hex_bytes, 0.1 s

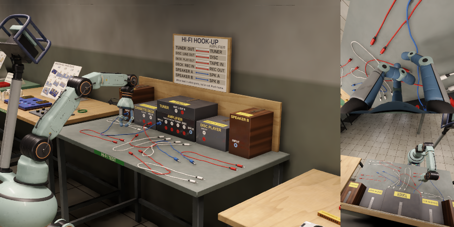R -269 669 2435, -14 94 -31, 55 33 77, 28, tips 0 28 102, 17 10 147, -16 9 146. Base. Camera 745, 0 24 97, 100 0 0

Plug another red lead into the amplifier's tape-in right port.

8147C482C84D75E664CD3800800800800800800800800800800800800
